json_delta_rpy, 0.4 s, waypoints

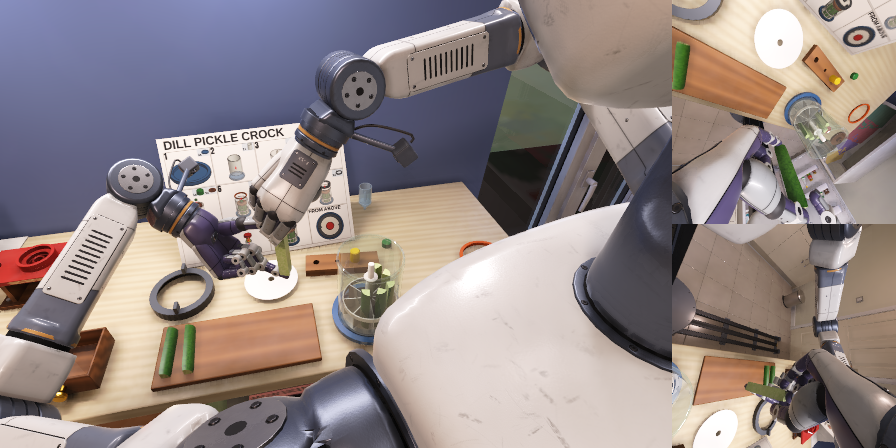R 416 121 278, 43 17 -89, -63 76 -17, 13, tips 15 27 125, 15 66 126, 7 44 74, -10 41 66, -21 39 59. L 424 133 233, -54 -84 0, -1 0 100, 65, tips 15 7 124, 15 -102 125, 6 -45 63, -10 -43 56, -22 -42 51. Base. Camera 2 203 621, 72 -29 -63, -39 -92 -2

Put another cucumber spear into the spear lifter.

{"right": {"position": {"x": 0.1, "y": -0.1, "z": 0.2}, "rotation": {"roll": -0.1, "pitch": -0.5, "yaw": -0.5}, "grip": 0.00, "thumb": {"thumb_x": 0.1, "thumb_y": 8.7, "thumb_z": -1.8}, "index": {"index_x": 0.9, "index_y": -7.2, "index_z": -1.6}, "middle": {"middle_x": 0.0, "middle_y": -1.0, "middle_z": -2.0}, "ring": {"ring_x": 0.0, "ring_y": 0.0, "ring_z": -2.0}, "little": {"little_x": -0.6, "little_y": 1.0, "little_z": -1.3}}, "left": {"position": {"x": -0.3, "y": -0.3, "z": -0.1}, "rotation": {"roll": -0.1, "pitch": -0.3, "yaw": -0.2}, "grip": 0.53, "thumb": {"thumb_x": 0.1, "thumb_y": -14.5, "thumb_z": 2.6}, "index": {"index_x": 0.1, "index_y": 14.5, "index_z": 3.3}, "middle": {"middle_x": 0.0, "middle_y": 0.0, "middle_z": -0.1}, "ring": {"ring_x": -0.3, "ring_y": 0.6, "ring_z": 0.3}, "little": {"little_x": 0.6, "little_y": 0.4, "little_z": 0.3}}, "base": {"forward": -0.1, "left": -0.8, "turn_left": -0.1}}
